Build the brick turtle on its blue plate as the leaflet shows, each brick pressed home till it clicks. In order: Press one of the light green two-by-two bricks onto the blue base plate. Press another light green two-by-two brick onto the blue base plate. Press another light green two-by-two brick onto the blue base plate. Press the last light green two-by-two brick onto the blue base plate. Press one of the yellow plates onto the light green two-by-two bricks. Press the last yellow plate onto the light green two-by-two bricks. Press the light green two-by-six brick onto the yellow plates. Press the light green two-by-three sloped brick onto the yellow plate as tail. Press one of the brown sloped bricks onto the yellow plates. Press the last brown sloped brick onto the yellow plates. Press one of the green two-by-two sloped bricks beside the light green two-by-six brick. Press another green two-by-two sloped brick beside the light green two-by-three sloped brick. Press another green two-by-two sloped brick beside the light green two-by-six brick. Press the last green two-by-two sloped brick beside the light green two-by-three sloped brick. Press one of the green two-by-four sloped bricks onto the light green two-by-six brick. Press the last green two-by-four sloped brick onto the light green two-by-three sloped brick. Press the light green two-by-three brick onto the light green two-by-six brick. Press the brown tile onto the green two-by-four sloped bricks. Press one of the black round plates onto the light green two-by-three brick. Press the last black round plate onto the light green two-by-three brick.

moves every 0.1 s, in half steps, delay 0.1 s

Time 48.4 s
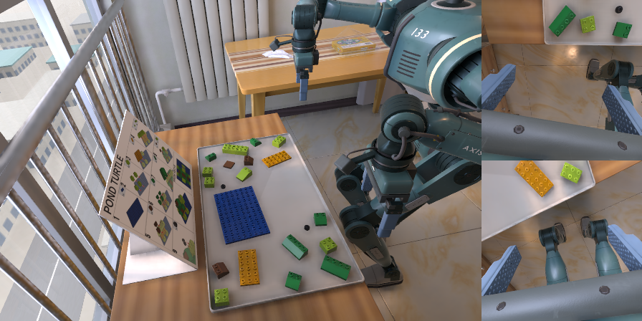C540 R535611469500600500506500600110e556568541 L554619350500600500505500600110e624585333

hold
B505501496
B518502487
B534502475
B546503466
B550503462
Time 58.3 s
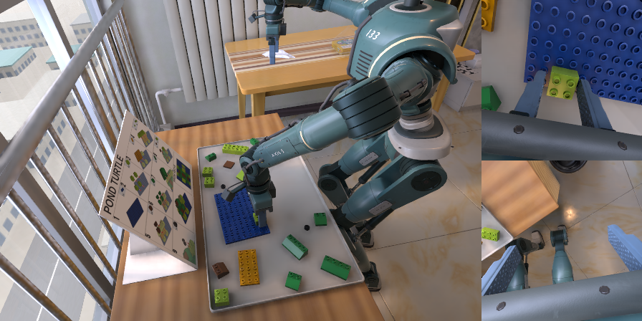C540 R521611542500600500520500598110e573574593 L495667387500600500477499597040e541562356

L500492500
L500480500
L500460500
L500438500
L500418500498500501500
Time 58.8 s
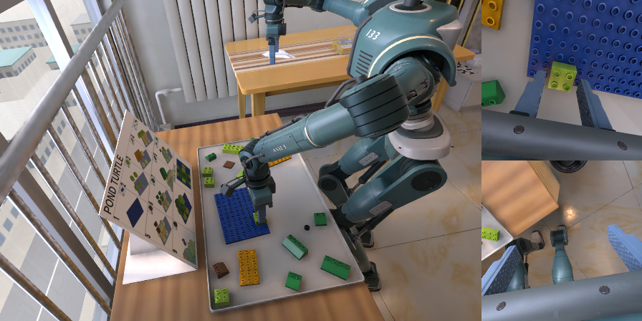C540 R521611542500600500520500598110e573574593 L495656387499600501477499597040e546559353

L499402498
L499400498
L500408500
L500428500
L500448500
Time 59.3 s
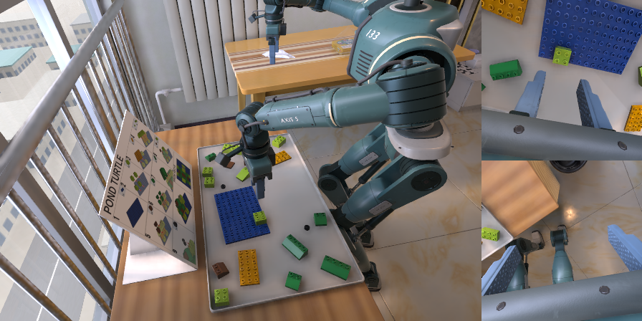C540 R521611542500600500520500598110e573574593 L495633387499600500477499597040e555554349

L499470498
L500488500
hold
hold
hold
L498500497
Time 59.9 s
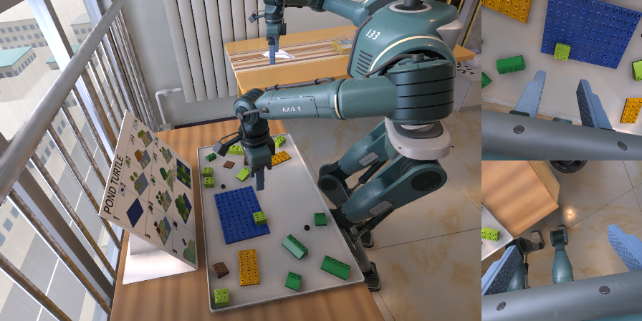C540 R521611542500600500520500598110e573574593 L495630387499600500477500597040e556553349

L493496485499500503500
L487492465499502506500
L482486443495504508500e527532475
L480484420494504509500e534550468
L482486405494504509500e539564465
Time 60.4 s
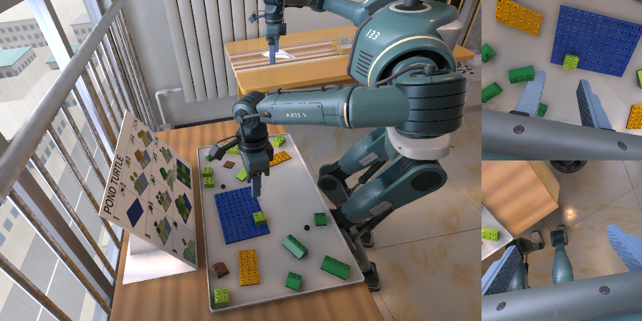C540 R521611542500600500520500598110e573574593 L492628376494600498479501598040e561559345

L486494397495504508500e539576468
L495506396e531590475
L502520404497504499500
L509532418497506495500
L514540436500506493500e508592502
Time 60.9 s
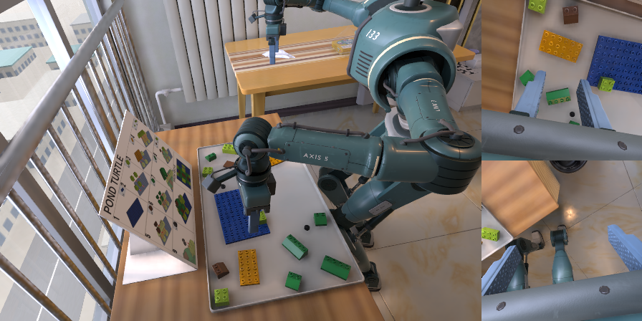C540 R521611542500600500520500598110e573574593 L491631350492600496483502598040e569582339

L513542458503506491500e497590509
L511540476503508491500e491570513
L509532487502506492500e491550513
L506522494501504494500e492532510
L501512497501502497500e496514505
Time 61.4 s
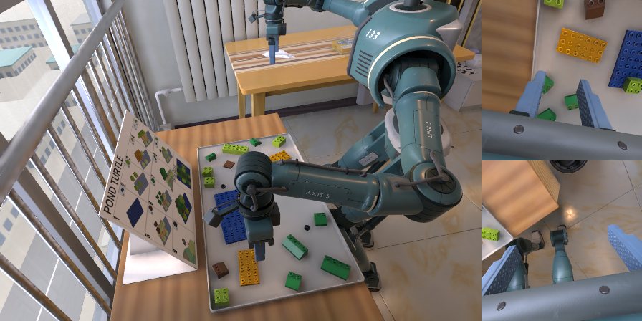C540 R521611542499600500520500598110e573574593 L494640344500600500489500599040e568599342

L500504500
hold
hold
L497498499500500500503
L487492494e490484499
L474486486e478480502
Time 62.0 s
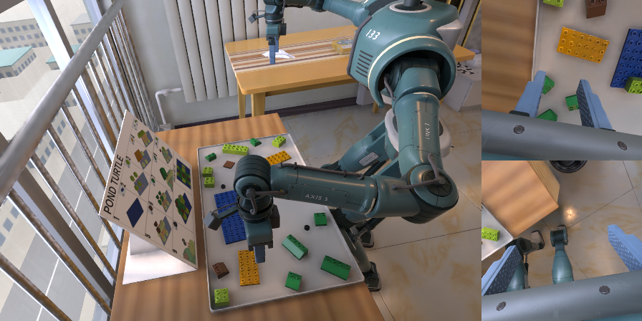C540 R521611542500600500520500598110e573574593 L493640343500600500489500599043e567598342

L460492476e459500514
L446502471e445522529
L434520468
L428536466
L436554470
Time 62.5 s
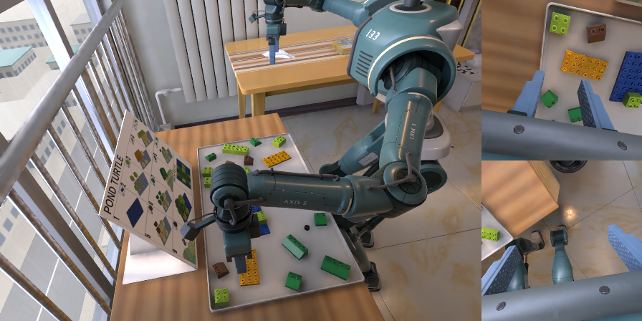C540 R521611542499600500520500598110e573574593 L479643336501600501489499599043e551602350

L448566474499500503500
L465568482
L479564490
L490552495
L496536498
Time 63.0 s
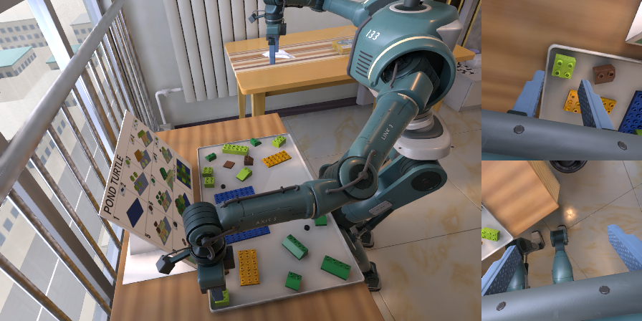C540 R521611542499600500520500598110e573574593 L470659332500600501489499599043e541605359

L499520498
hold
L500500500
hold
hold
L503506505
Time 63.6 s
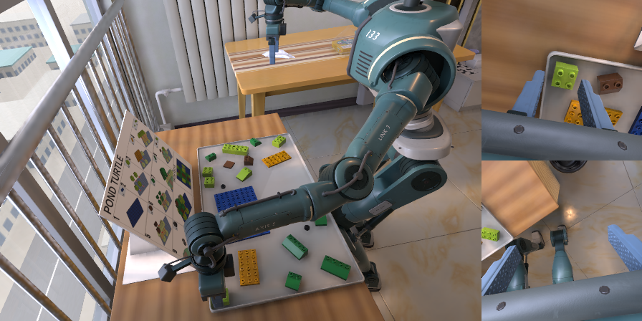C540 R521611542500600500520500598110e573574593 L470661332500600500489500599043e541606359

L506514510
L508524509
L504526502
L501524502499500498500
L500518500
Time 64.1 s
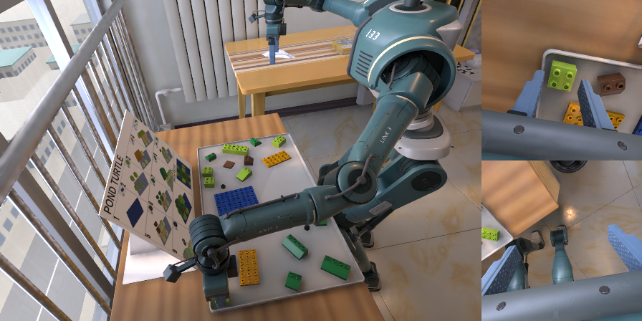C540 R521611542500600500520500598110e573574593 L471667333500600500489500599043e542609359

L500510500
hold
L500500500
hold
L500500500500500500460
L500500500500500500460
